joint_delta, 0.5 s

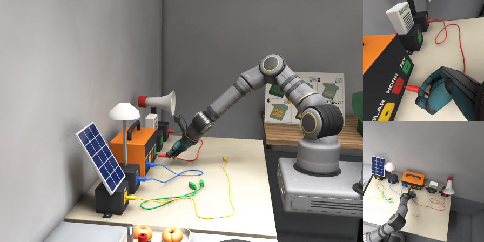R joints 56 53 44 102 73 -28 1, 588 -179 33, 73 30 -61, -6 -87 -50, 0, tips 15 31 91, 16 45 93, 6 37 53. Torso joints 528. Base. Camera 320 1362 579, 13 -96 -25, -99 -14 1

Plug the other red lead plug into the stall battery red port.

R494508499483517505478501t504524482i506478481m500500500 B500500500
